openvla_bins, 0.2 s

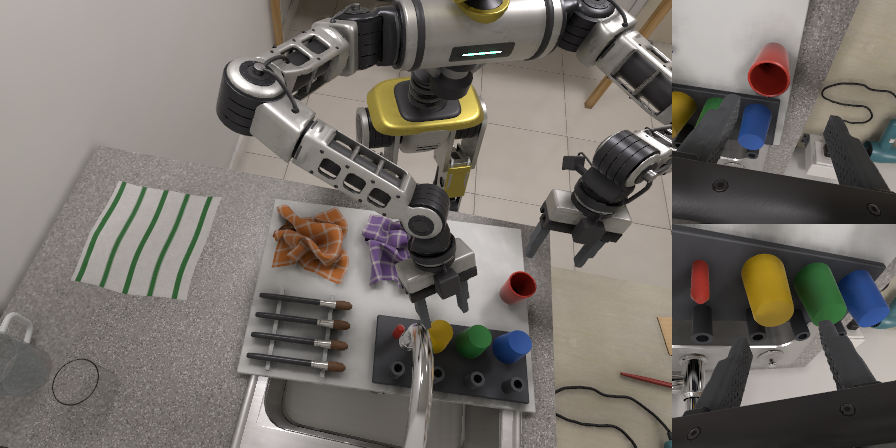R 179 146 722, 26 78 56, 92 -38 9, 58. L 376 52 744, -8 67 74, 98 19 -7, 73. Base. Camera 1011, 3 -46 -89

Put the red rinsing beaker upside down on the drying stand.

127 120 127 133 152 121 134 128 128 128 128 128 128 168 128 128 128
